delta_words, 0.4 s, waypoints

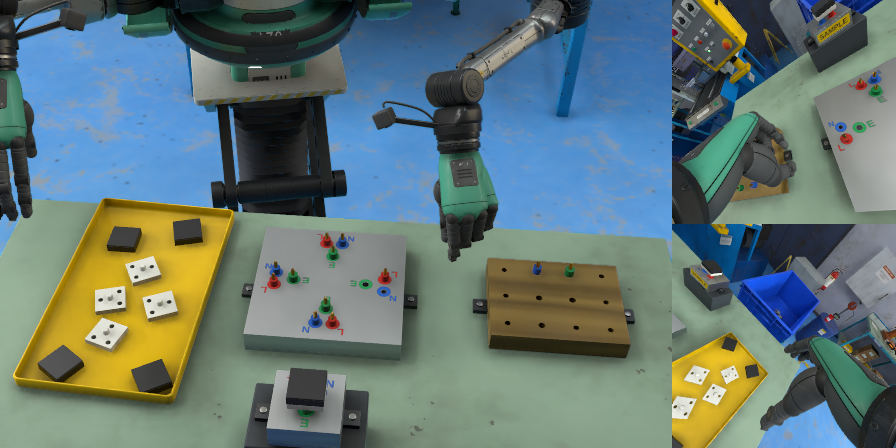R -389 725 870, 0 100 0, 15 0 -99, 96, tips 15 -12 123, 21 106 124, 4 106 125, -13 107 122, -28 104 102. L 164 896 930, 0 100 0, -15 0 99, 12, tips 15 -28 124, 15 -66 126, 6 -43 70, -10 -40 64, -22 -40 57. Base. Camera 997, 0 68 74, 100 0 0

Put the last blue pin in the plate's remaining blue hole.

R right 0 L right 130 down 16 away 11 tipaway 0 close 1t500500500i500501500m500500504r500500502l501501503 B500500500
